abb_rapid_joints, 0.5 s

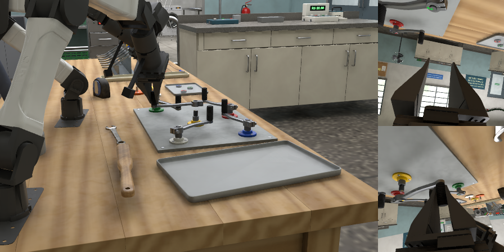R joints 60 32 76 39 83 -10, 303 149 85, 17 54 -83, -95 30 0, 16. L joints -13 -47 145 27 89 -1, 307 354 135, 81 17 -57, -20 98 0, 40. Camera 313 -986 349, 7 96 -29, 100 -8 -1
T_ROB_R: MoveAbsJ [60.1,31.9,75.7,38.7,82.9,-10.5], vmax, fine, tool0;
T_ROB_R: g_MoveTo 15.8;
T_ROB_L: MoveAbsJ [-12.7,-47.4,145.2,26.9,89.1,-0.7], vmax, fine, tool0;
T_ROB_L: g_MoveTo 39.8;

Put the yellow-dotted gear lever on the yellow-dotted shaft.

T_ROB_R: MoveAbsJ [60.2,32.5,77.6,36.4,83.3,-10.5], vmax, fine, tool0;
T_ROB_R: g_MoveTo 5.8;
